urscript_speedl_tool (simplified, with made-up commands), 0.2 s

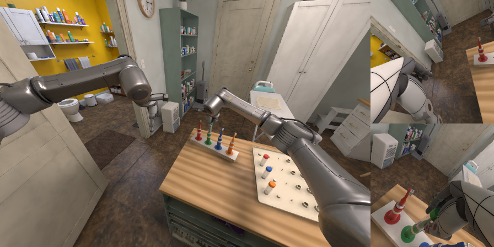R 163 477 663, 1 100 2, 37 -2 93, 18, tips 16 33 134, 26 66 135, 7 68 134, -11 47 60. L -142 323 483, 0 100 0, 8 0 -100, 104, tips 9 10 133, 25 -112 135, 6 -113 135, -11 -113 131. Base. Camera 661, 0 57 82, 100 0 0

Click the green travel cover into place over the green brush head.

right: speedl(in_tool([-0.002, -0.004, 0.026, 0.00, 0.00, 0.00]), a=5)
right: rq_move(249)
right: set_thumb([0.006, 0.034, -0.020])
right: set_index([-0.003, -0.015, -0.010])
right: set_middle([0.001, -0.016, -0.009])
right: set_ring([0.000, 0.000, 0.000])
left: speedl(in_tool([0.000, 0.000, 0.000, 0.00, 0.00, 0.00]), a=5)
left: rq_move(0)
left: set_thumb([0.000, 0.000, 0.000])
left: set_index([0.000, 0.000, 0.000])
left: set_middle([0.000, 0.000, 0.000])
left: set_ring([0.000, 0.000, 0.000])
set_base([0.000, 0.000, 0.00])
